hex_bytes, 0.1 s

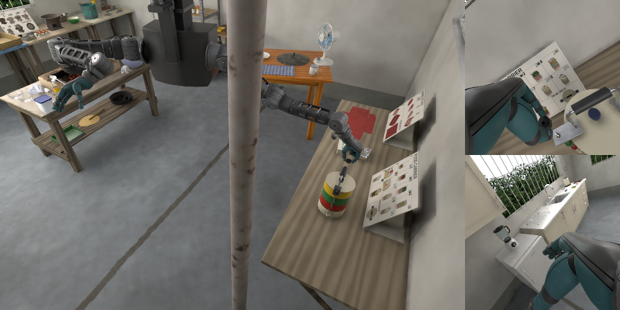R -662 571 943, -4 55 -83, -98 12 13, 96, tips 15 -12 123, 21 106 124, 4 106 125, -13 107 122. L 584 931 1010, 0 100 -1, -90 1 44, 12, tips 15 -27 124, 15 -63 126, 7 -45 63, -10 -43 56. Base. Camera 1219, 0 66 75, 100 1 0

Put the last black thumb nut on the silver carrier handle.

8008008008008008000008008008008008008008008008008008008007F77FE84F800800800FFF800800800800800800800800800800800800800800800
